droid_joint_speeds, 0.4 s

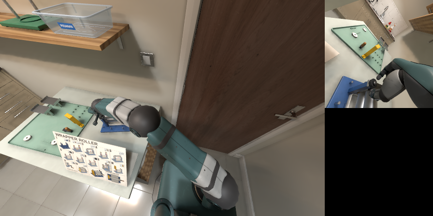R joints -69 54 67 17 -15, 322 703 162, 18 4 -98, 16 99 7, 19, tips 15 23 124, 15 71 125, 6 43 75. Torso joints 660. Base. Camera 12 189 803, 59 13 -80, 21 -98 0

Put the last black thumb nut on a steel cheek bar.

[-0.04, -0.05, 0.15, -0.21, -0.65, 0.80, 0.000, 0.000, 0.000, 0.000, 0.000, 0.000, 0.000, 0.000, 0.000, 0.000, 0.000, 0.000, 0.000]
